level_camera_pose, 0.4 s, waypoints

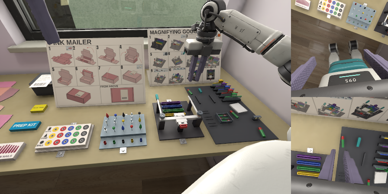R 223 313 508, -1 100 -1, 100 1 6, 22. L -151 27 96, 0 100 0, 84 0 55, 128. Base. Head -33 40. Camera 413, 0 64 77, 100 0 0
R556578377499600499600501506022 L462507274500600500584500555128 B500500500 E500500

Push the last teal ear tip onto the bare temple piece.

R571588384500600500600500505022
